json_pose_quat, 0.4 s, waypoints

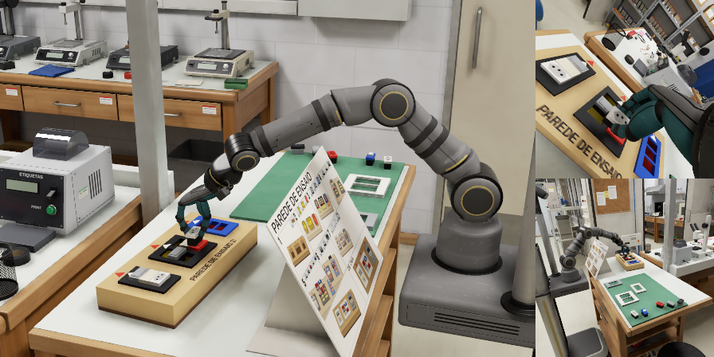R 620 180 113, 0 3 -100, 100 -3 0, 19, tips 13 23 104, 17 54 105, 4 55 104. Base. Camera 28 1427 793, 30 -88 -38, -95 -32 0
{"arm": {"position": [0.620, 0.180, 0.113], "rotation": [0.011, -0.716, -0.698, -0.013], "gripper": 0.019, "thumb": [0.013, 0.023, 0.104], "index": [0.017, 0.054, 0.105], "middle": [0.004, 0.055, 0.104]}, "base": [0.000, 0.000, 0.000]}

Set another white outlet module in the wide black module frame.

{"arm": {"position": [0.629, 0.207, 0.097], "rotation": [0.002, -0.746, -0.666, -0.017], "gripper": 0.004, "thumb": [0.014, 0.032, 0.101], "index": [0.017, 0.047, 0.103], "middle": [0.004, 0.053, 0.104]}}
